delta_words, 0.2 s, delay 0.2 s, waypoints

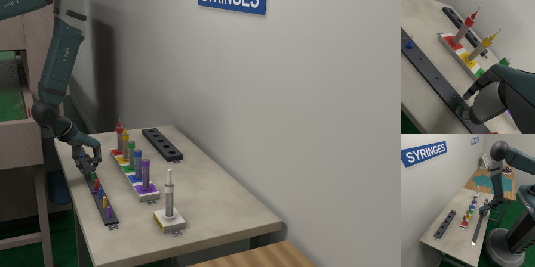R -334 557 1170, 0 100 0, 82 0 57, 8, tips 15 31 124, 15 64 125, 6 44 74. Base. Camera 597, 1 34 94, 100 -3 0

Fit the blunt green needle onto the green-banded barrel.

R down 9 tipaway 0 close 7t500505500i501494500m500500500 B500500500
